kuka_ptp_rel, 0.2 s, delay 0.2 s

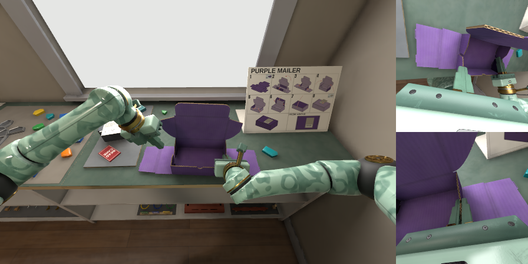R joints 69 33 -103 116 29 -99 134, 502 -112 832, 82 0 -58, -2 -100 -3, 2. L joints 63 41 -54 109 107 -103 87, 488 132 932, 11 -38 -92, -6 -92 38, 0. Torso joints 300. Base. Head 0 46. Camera 160 1 1336, 69 0 -72, 0 -100 0

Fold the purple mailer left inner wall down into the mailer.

R: PTP_REL {A1 -0.19, A2 1.26, A3 0.08, A4 0.50, A5 -2.03, A6 2.73, A7 0.95}
R: GRIP(0.5)
L: PTP_REL {A1 -7.28, A2 4.42, A3 6.73, A4 -2.78, A5 1.09, A6 8.10, A7 -15.16}
